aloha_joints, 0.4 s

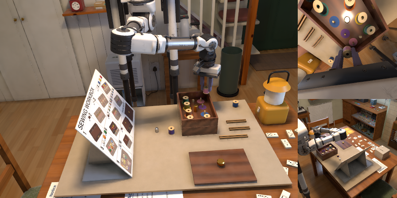R joints 17 96 -100 128 89 -78 -40, 504 274 158, 0 1 -100, -50 -86 -1, 25. Torso joints 689. Base. Camera 1497 55 789, -83 -5 -56, 0 100 -9
[0.295, 1.678, -1.738, 2.227, 1.552, -1.367, -0.690, 0.23, 0.689, 0.000, 0.000, 0.000]

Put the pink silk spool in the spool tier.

[0.346, 1.668, -1.764, 2.298, 1.515, -1.359, -0.667, 0.19, 0.689, 0.000, 0.000, 0.000]
